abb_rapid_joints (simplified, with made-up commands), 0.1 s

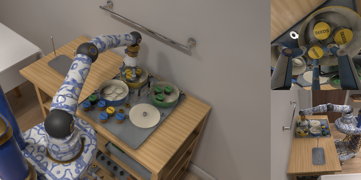R joints -30 67 -46 54 43 78 52, 643 117 67, -10 0 -99, 50 -87 -5, 38, tips 0 -27 146, 23 13 146, -24 13 146. Torso joints 463. Base. Camera -269 -582 1121, 57 41 -71, 62 -78 5
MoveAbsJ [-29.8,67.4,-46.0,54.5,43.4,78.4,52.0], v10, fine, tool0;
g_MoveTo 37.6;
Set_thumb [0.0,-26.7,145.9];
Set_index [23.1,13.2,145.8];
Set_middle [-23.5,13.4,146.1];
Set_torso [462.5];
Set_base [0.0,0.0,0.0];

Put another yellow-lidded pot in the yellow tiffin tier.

MoveAbsJ [-29.9,67.7,-45.7,55.3,43.5,77.4,51.7], v40, fine, tool0;
g_MoveTo 22.6;
Set_thumb [0.0,-16.5,141.9];
Set_index [9.3,5.3,140.0];
Set_middle [-9.4,5.2,140.2];
Set_base [0.1,-0.2,0.0];
